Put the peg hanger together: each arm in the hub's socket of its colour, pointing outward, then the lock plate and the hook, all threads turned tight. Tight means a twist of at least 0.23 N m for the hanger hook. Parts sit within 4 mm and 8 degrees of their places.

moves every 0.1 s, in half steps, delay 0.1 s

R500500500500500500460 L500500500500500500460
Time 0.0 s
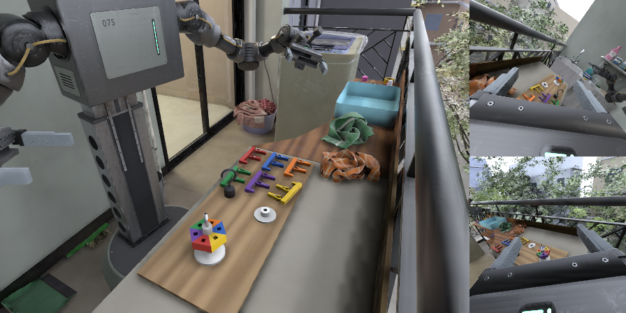C532 R432553335600507506507489401110e325585364 L556560474492507401406467505110e513575580

R505502504504500502460 L495504496502500499460
R515506511511500505460 L486510490505502497460
R533512523525498512460 L470524477513504491460
R553518538541498520460 L453538464520508486460
R571526553555500527463 L439550450527512483463
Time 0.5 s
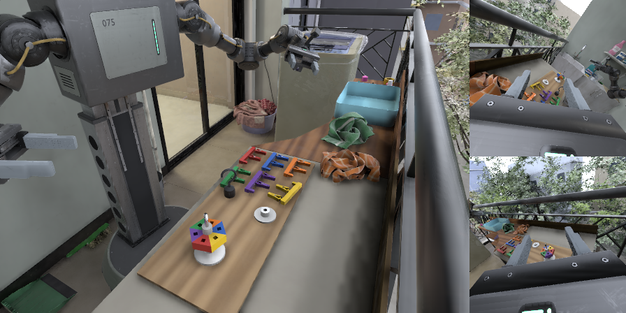C532 R436555338599511508508501400060e327585362 L552563471490513401405470505060e514575580

R584530561564502533500 L429560442532514480500
R589532565568504535500 L422564440534516479500
R589534565569508540500e593470433 L419566439534516479500
R587534566569512540500 L420564441534518479500e546508429
R590532567567516541500 L420564441534520479500
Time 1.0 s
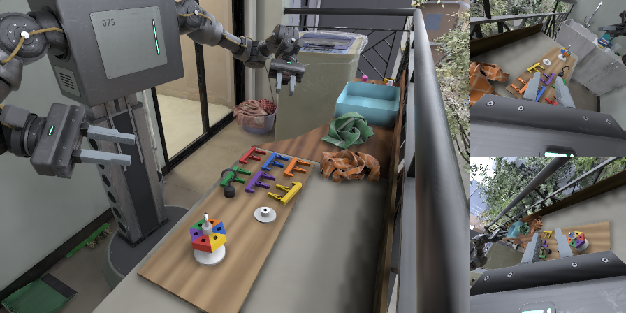C532 R458563354592534517494558419030e347577345 L532579456483543411402485512030e523573570

R590532567564518543500e631468450 L421564443534522479500
R590532567562520544500e626448454 L420562441534522482500e555490396
R588532568561522546500e621436457 L420564441534522482500e558474394
R587532569559526547500e624432468 L419568442532524483500e557464385
R583530564556528546500e621430477 L419580442533524484500e547468375
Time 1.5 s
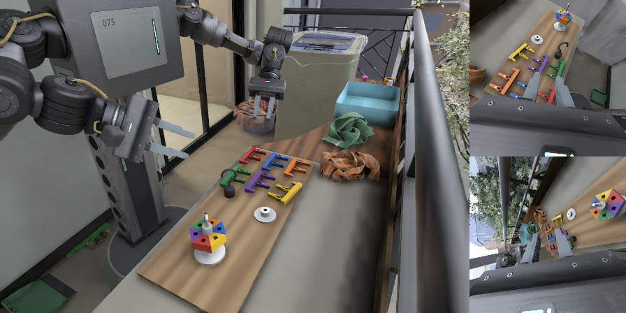C532 R480571370580554526457581461030e377565335 L513595441477568430404496528030e536570544

R578528560550528543500e613428487 L419596442533524484500e536470366
R563524549539524536500e594442496 L424608446530524487500e518486371
R546516534528518527500 L435608452525520490500e503500388
R525508519516512516500 L453590467518514495500e493512422
R510502510 L472560481509508496500
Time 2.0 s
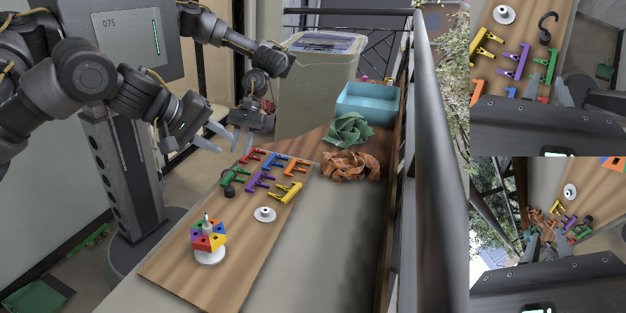C532 R494576380569566530432573494030e397555334 L497618429474584452410497543030e540568517

L487532492
R499500503
hold
hold
hold
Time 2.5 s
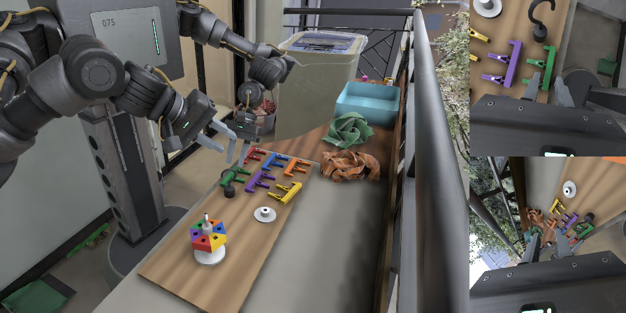C532 R494576381569566530432573495030e398555335 L496622428474584453410497544030e539570515

L499506498
L495514496
L492522491
L491526487
L492524488
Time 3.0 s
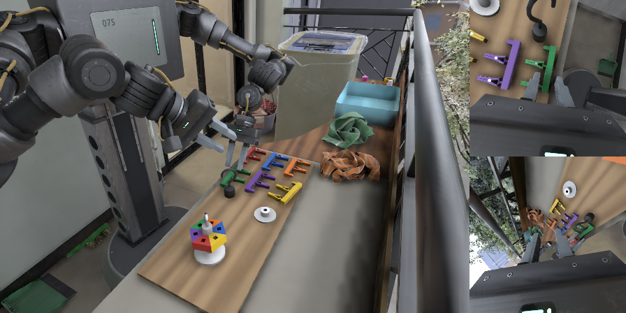C532 R494576381569566530432573495030e398555335 L495625427474584453410497544030e538572514

L494516492
L498506497500498500500
hold
L500500500
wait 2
L500500500500500500470
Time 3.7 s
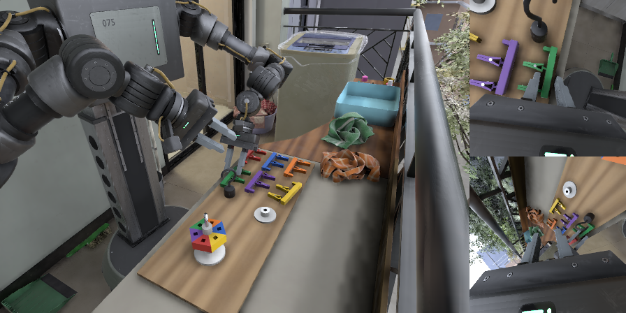C532 R494576381569566530432573495030e398555335 L494628425474584453410497544030e536574513

hold
hold
hold
hold
hold
L500492500
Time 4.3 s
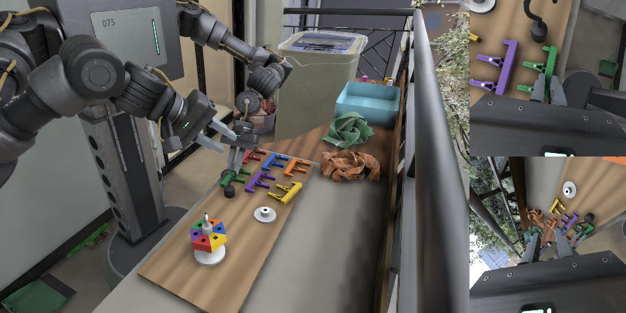C532 R494576381569566530432573495030e398555335 L494628425474584453410497544012e536574513

L500478500
L500456500
L500432500
L500414500e533424477
L501408497501500502500e536406475
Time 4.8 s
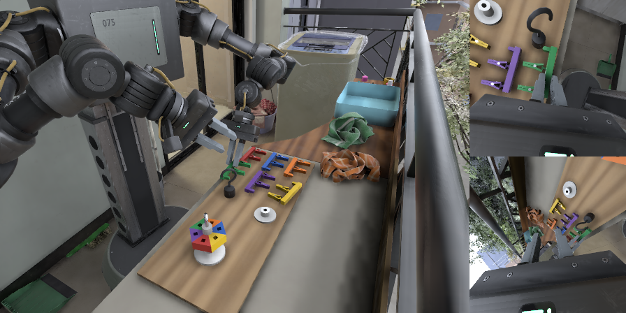C532 R494576381569566530432573495030e398555335 L494616425475584453410497543012e540566510

L503414491503492508500e531406478
L506422477505482518500e521428481
R500502500 L514432456508466533500e510454479
R504504502 L520440435513450547500
R509510503 L526442419515436557500
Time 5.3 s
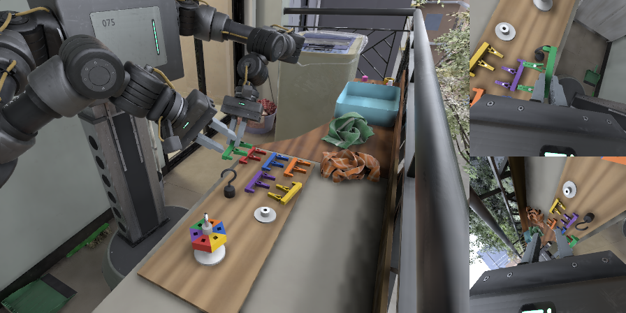C532 R494576381569566530432573495030e398555335 L496598418468582452406477524012e545550505

R517518507 L526442411519432562500
R522526511501500502500 L525444417521438561500
R526528513 L520450428519448555500
R532532514 L517464447514460541500
R539536517 L512478468510476525500
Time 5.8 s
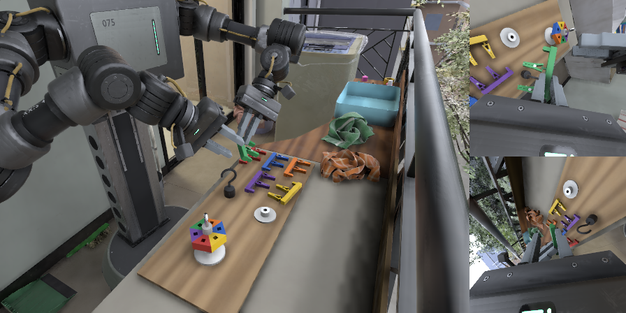C532 R500582383568567531431572495030e402559337 L502586399457572446427437475012e542549495

R537536518 L504490485505488511500
R529528514 L502496496
R517518507
hold
hold
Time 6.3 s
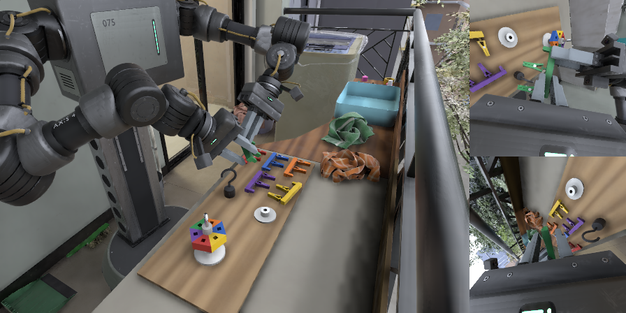C532 R506588386568567531431572495030e407563341 L503585397456571445431434470012e542549494

hold
R500498500500500500470
hold
hold
R500500500
hold
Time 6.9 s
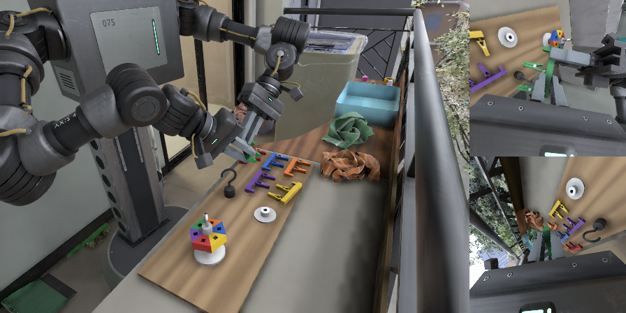C532 R506588386568567530431572495012e407562341 L502585397456571445431434470012e542549494

hold
hold
hold
L500500500500500500518
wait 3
L501494504
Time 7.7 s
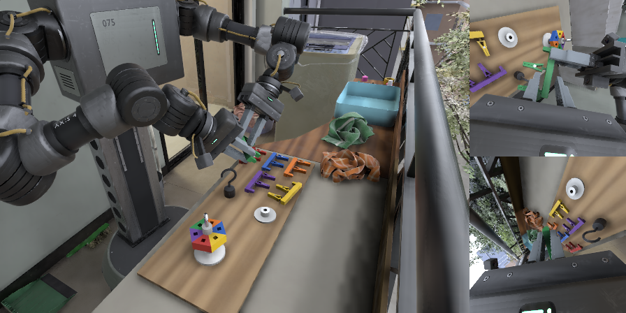C532 R506588386568567530431572495012e407562341 L503585397456571445431434470030e542549494

L507486510
L515478519
R496500498498500501500 L522472528499502498500
R489502491492496506500 L524484535494508492500
R475508478482490513500 L522512538491520480500
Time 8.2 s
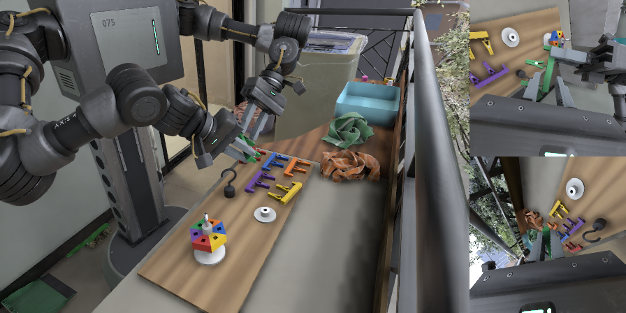C532 R506588386568567530431572495012e407562341 L505581400456571445431434470030e544547497

R461512464473482524500e511422478 L520552542487532467500
R446516450464474532500e514384471 L520584547482544456500
R436518440460468540500e519362475 L522604553479554449500
R430520434459466546500e526366489 L524612556478558444500
R427524434460464547500e533374502 L522612553480560446500
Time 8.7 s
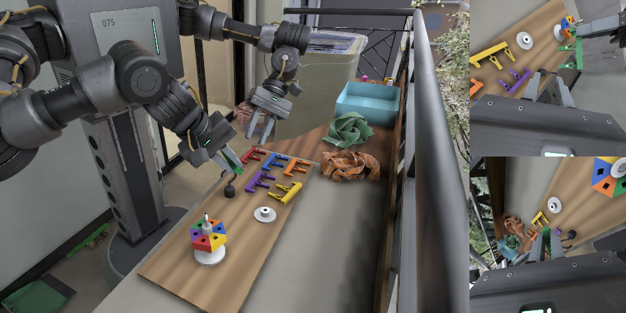C532 R496591377549584522422553468012e409543336 L510594411461576448411455500030e545550506

R426532435464462549500e539388514 L519614548482558449500
R430546437469462546500e543412524 L513602537485550457500
R440558444475466541500e545442527 L506582523490536468500
R454560459483474531500e539466524 L502554510494522480500
R472548473489484520500e526484516 L498528501499512491500
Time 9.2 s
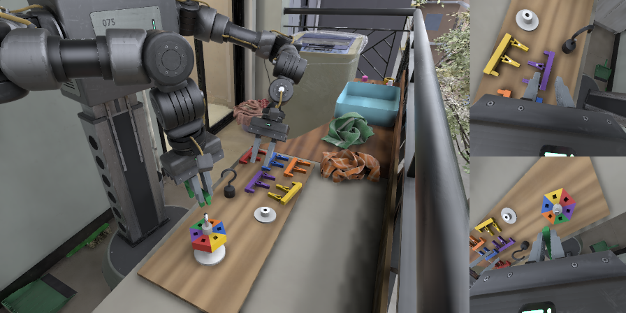C532 R480600362509599505425510435012e418520339 L514619421470582452410493543030e544558514

R486528487e514492510
R495512496498498504500e508500504
Re504500502
hold
hold
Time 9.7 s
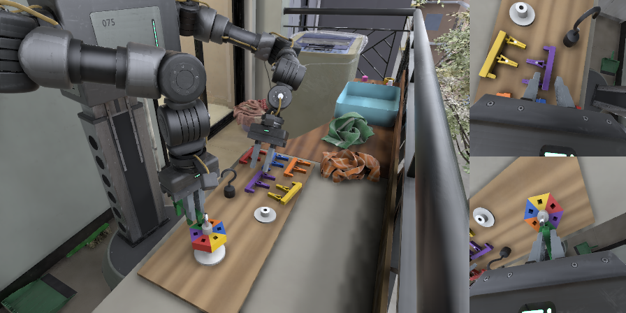C532 R476607358499600500429500429012e422517341 L514622421471583453412496548030e543559514

L500500500
R500500500 L499504498
R500502500 L496508498
R501504502e500496500 L495510496
R501508502e501490502 L497512495
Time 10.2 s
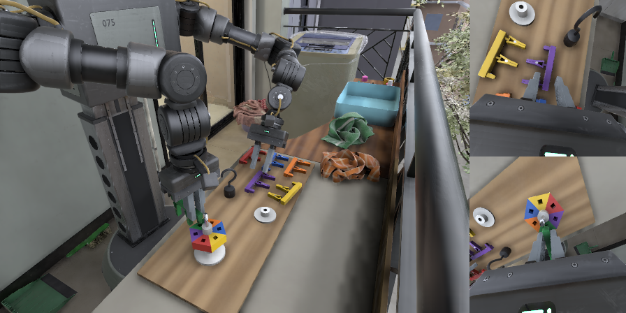C532 R476607358499600500429500429012e422518341 L514623421471583453412496548030e543559514

R501510502e501488502 L497512495
R500510500 L497512495
R500510500500502500500 L495510493
R500512500 L495510493
R500514500 L495510493
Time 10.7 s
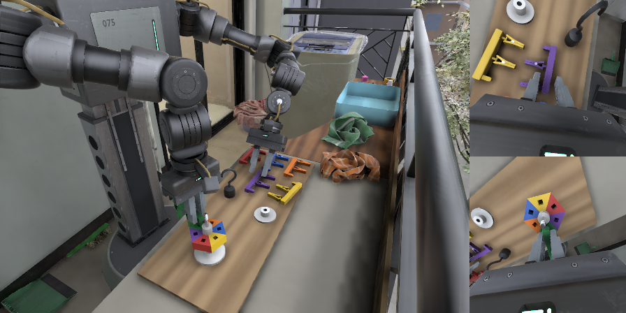C532 R476610358499600500429500430012e423517342 L513626419471583453412496548030e542562512

R500514500 L497508495
R500512500 L498506497
R498508501 L499504498
hold
hold
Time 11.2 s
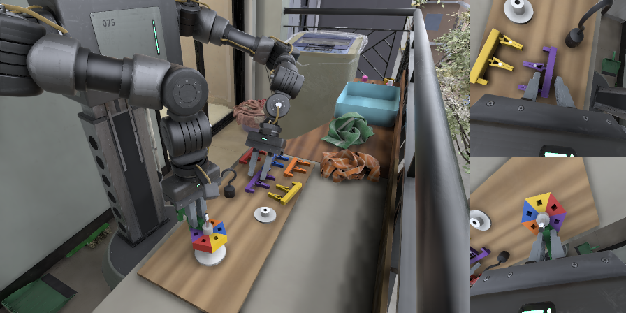C532 R476612358500600500429500430012e423519342 L512628418471583453412496548030e542562511

hold
R500500500500500500518 L500500500499500498470
hold
hold
hold
hold
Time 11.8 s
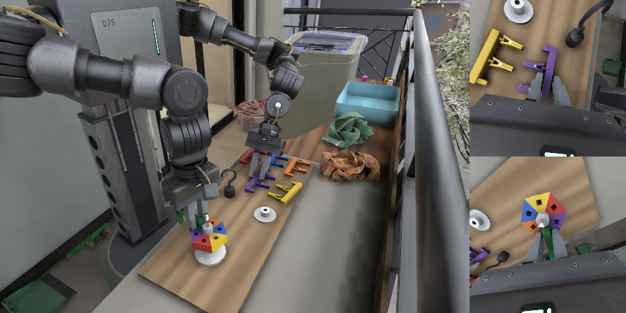C532 R476612358500600500429500430026e423519342 L512628418471583453412497548014e542563511

hold
R502492503502500499500 L499492498501498502500
R507476507503504493500 L497476495502494506500
R517452517509512484500 L493444486504484512500
R528426529513522474500 L486410473507470524500
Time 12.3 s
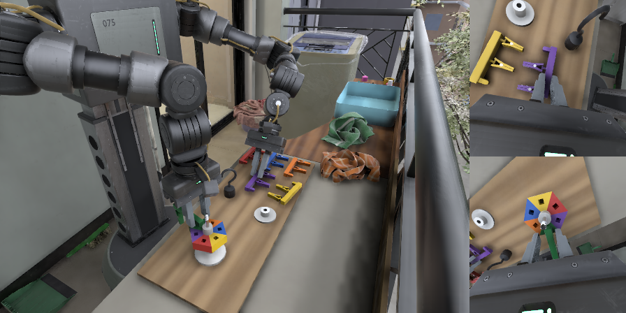C532 R477610359502600502428503431030e422518341 L512625418471583452411495545012e542562511

R538412541519530465500 L479384459512456538500
R547418550526534460500 L472376446516444552500
R552436554532536458500e441512471 L471384440521436558500
R555452554535536456500e445532473 L471394437523434562500
R556460556538536457500e449546475 L473408441524440559500
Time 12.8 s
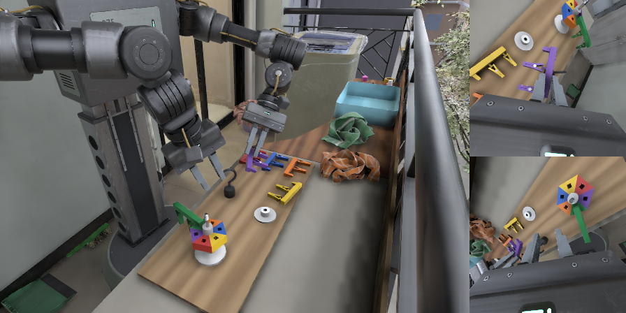C532 R487592370534593516419537455030e410516335 L507599407462577448409458503012e543554503

R553462556542534459500e454558479 L477426453520452550500
R551468552540530463500e468560486 L483448465515466536500
R547476547536524468500e477558492 L491468480509480520500
R545492540526516477500 L496488491504490509500
R539508529515508487500
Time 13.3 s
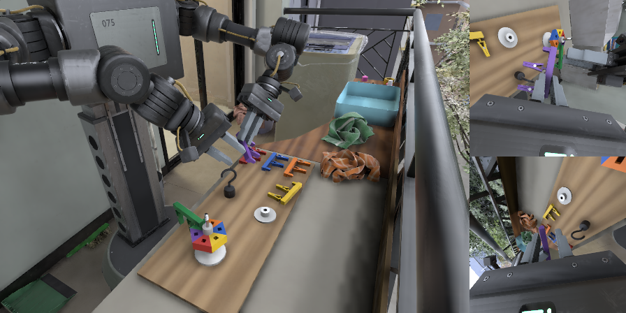C532 R499585382565571529428569492030e401527331 L502585397456571445431434470012e542550494

R534518520508504494500
R524520513 L501500502
R513512505
R504506502
hold
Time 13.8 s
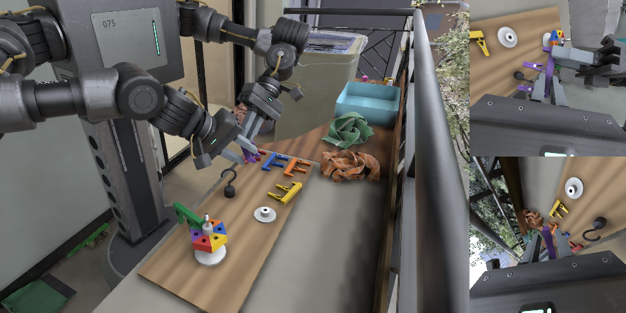C532 R506588386568567530431572498030e405534333 L502585397456571445432434470012e542550494

hold
hold
R500498500499500498470
hold
R500500500500500500500
hold
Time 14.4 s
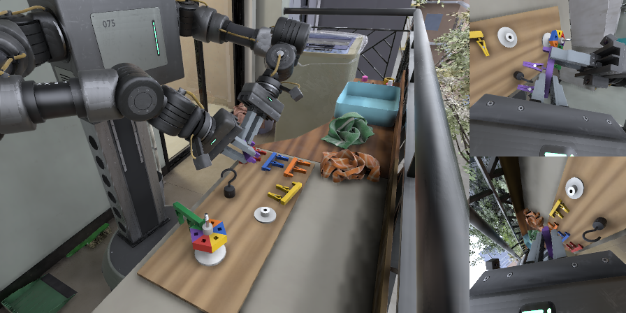C532 R506588386569566530431573497013e405534333 L502585397456571445432434470012e542550494

hold
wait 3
L500498500500500500518
hold
hold
hold
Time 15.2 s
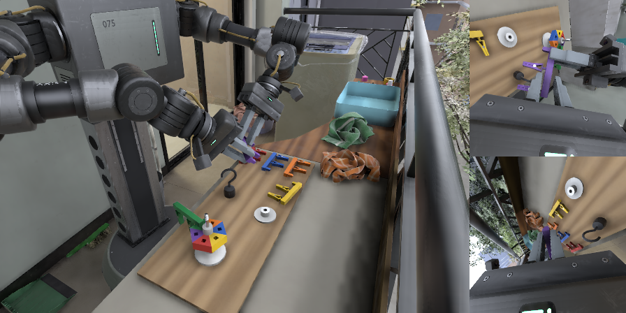C532 R506588386568566530431572497012e405534333 L502585397456571445432434470030e542550493

L502496503
L507488510
L515478519
R497498499497498499500 L524472527499502498500
R492498491490492502500 L531482527494510492500
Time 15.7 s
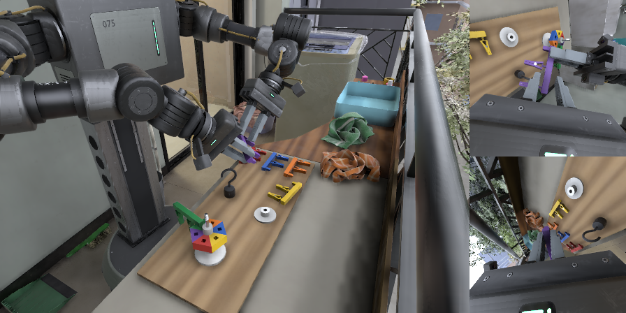C532 R506588386568566530431572497012e405534333 L505581400456571445431434470030e543548496

R481496479476480504500 L539510517489522481500
R471494464461466507500 L549546507483536468500
R459494451448452512500 L560576499476548455500
R450494442441442517500 L568594497472558449500
R446490440440434519500 L575604496472564446500
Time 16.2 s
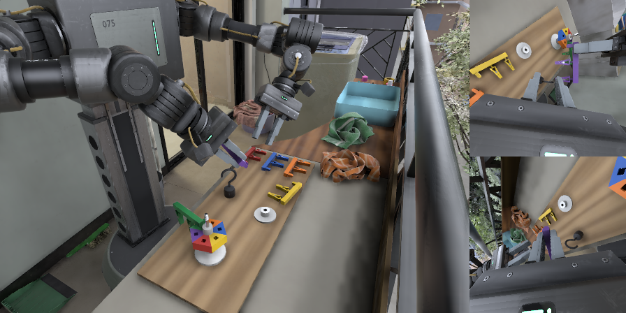C532 R498587377555580525434559454012e405522333 L517592402459574447412453503030e544548499

R445490438443428523500e515416514 L575606496472566446500
R445490438448426524500e518418519 L571606494472564446500
R444490437452424526500 L562602491474560452500
R444490437458422527500 L545590488480550460500
R445494438462420529500 L528566488488534472500
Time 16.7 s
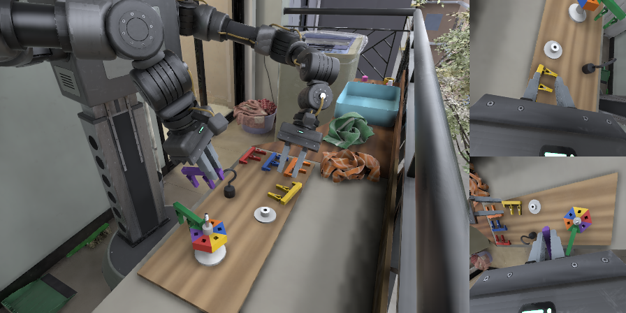C532 R486585364529595513467523408012e408507336 L532615401463579451415492551030e542549495

R446508440468422532500 L513540491493518483500
R451532447476430529500 L504518495
R460558457483444524500 L502506499499502498500
R473578472490462517500
R488588486494480509500 L499500498
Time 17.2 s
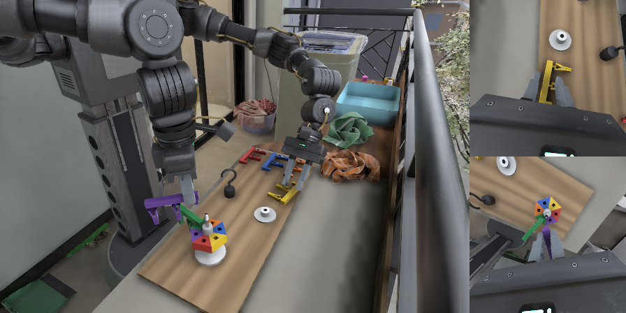C532 R475591351503600501520501402012e415501341 L535623399465580451421503562030e540551490

R497582495
R500560500
R501536502
hold
R500504500
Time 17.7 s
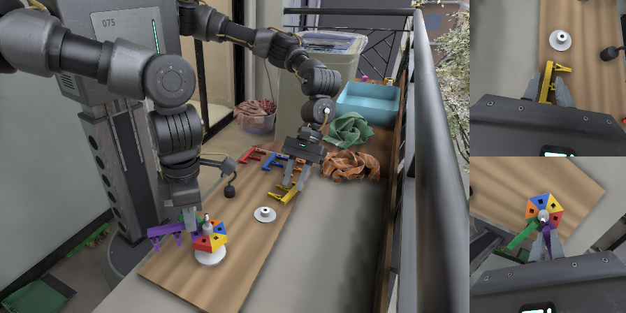C532 R474607350500600500525500403012e419511341 L535623399465580451421503562030e540551490

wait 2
L499502498
R498500501 L498506497
R498502501 L495508496
R498506501 L494510495
R500508500e504500502 L494510495
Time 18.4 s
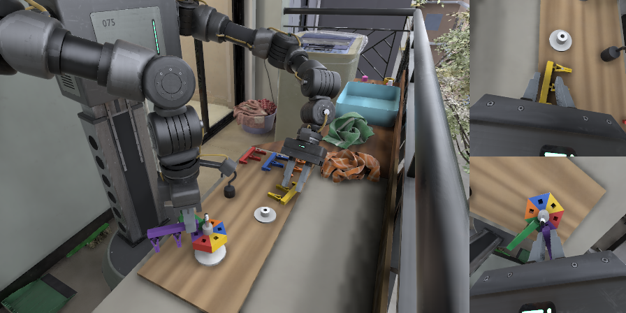C532 R474607350501600500525500403012e419511341 L534624398465580451421503561030e540552489

R500510500e504500502 L495510493
R501510502 L497510495
R500512500 L497510495
R500512500 L497510495
R500514500 L495508493
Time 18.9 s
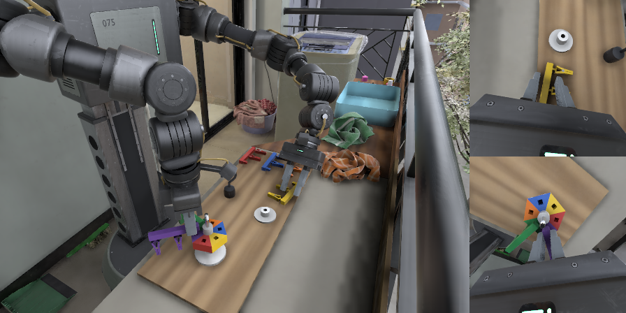C532 R474610350500600500525500403012e420512341 L533626397465580451421503562030e538553487

R500514500 L495508493
R500510500
L499502498
hold
R498500501
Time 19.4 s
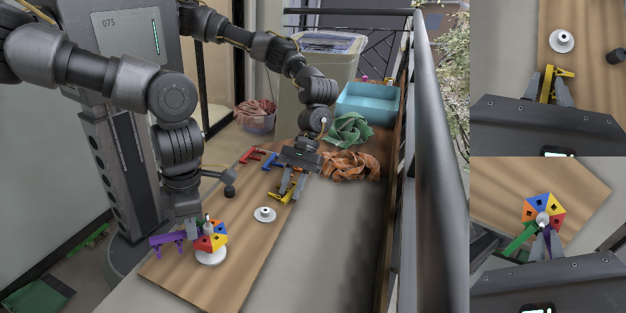C532 R474612350501600500525500403012e420513341 L533628396465580451421503562030e538554486

hold
R500500500500500500518 L500500500500500500470
hold
hold
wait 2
R498488501 L498488501
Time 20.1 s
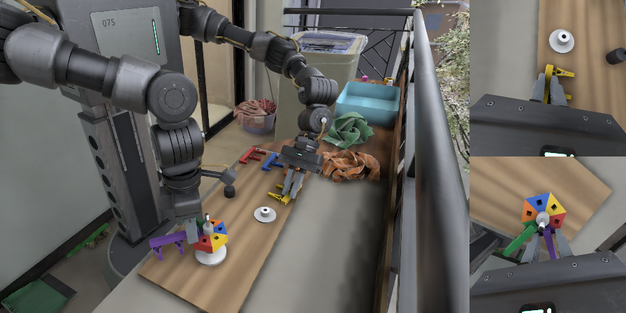C532 R474612350501600500525500403030e420513341 L533628396465580451421503562012e538554486

R498472501 L498472501
R505444507504500499500 L488440501495506493500
R511420516508498502500 L471412501489512488500
R525408539518494502500 L445388504480522478500
R540408565529490504500 L423380505473532468500
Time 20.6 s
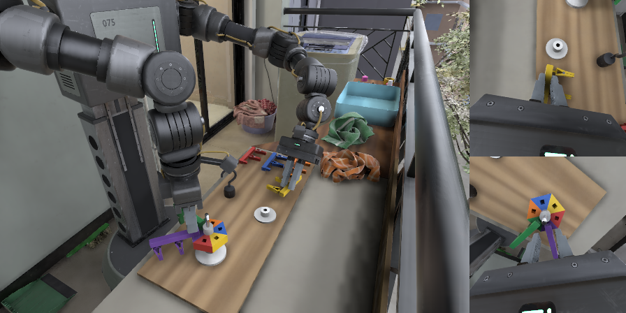C532 R475601352500600504526504404030e420506342 L529615396467580450425510565012e542547492

R552426586541488503500 L404390506467540460500
R562444600548486503500 L393406504465544453500
R566462605553484502500 L391430505466544451500
R568468606554484501500 L390446503467544450500
R568470606555486498500 L401460505473538453500
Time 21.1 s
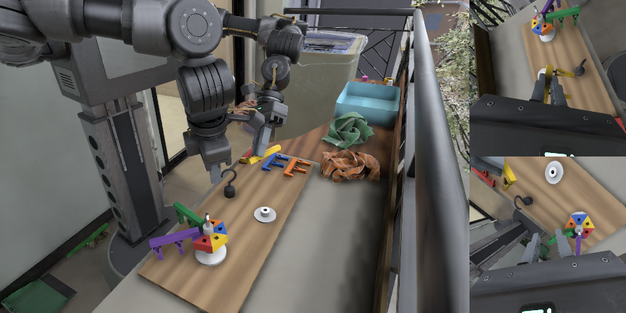C532 R487586371496594534535533412030e428504348 L509594397476576439455547576012e545540497

R568468606554486497500 L417468504477532460500
R557476597547488497500 L446480503486522473500
R548486586539490497500 L468488500491512484500
R529504570526496499500 L488496501
R516516555516498499500 L496498501
